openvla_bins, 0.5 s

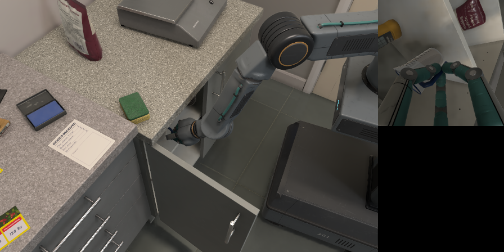R -56 34 1147, -55 15 82, -17 94 -28, 5, tips 0 -9 146, 9 5 146, -10 6 146. Camera 1467, 0 -60 -80

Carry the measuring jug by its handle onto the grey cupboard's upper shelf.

121 136 148 128 127 127 0 128 128 128 128 128 128 128 128 128
